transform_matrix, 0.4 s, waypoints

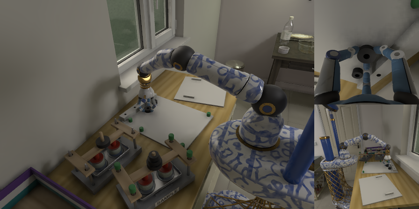R 646 -124 28, -1 0 -100, 99 -13 -1, 40, tips 0 -28 146, 23 13 146, -25 15 146. Base. Camera 102 694 744, 41 -71 -58, -88 -47 -5
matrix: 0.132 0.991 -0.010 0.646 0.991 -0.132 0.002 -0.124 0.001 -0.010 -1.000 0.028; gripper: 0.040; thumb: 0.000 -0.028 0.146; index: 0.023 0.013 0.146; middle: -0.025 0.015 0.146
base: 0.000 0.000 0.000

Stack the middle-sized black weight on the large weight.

matrix: 0.132 0.991 -0.009 0.646 0.991 -0.132 0.002 -0.123 0.001 -0.010 -1.000 0.033; gripper: 0.024; thumb: 0.000 -0.015 0.141; index: 0.008 0.005 0.139; middle: -0.009 0.006 0.139
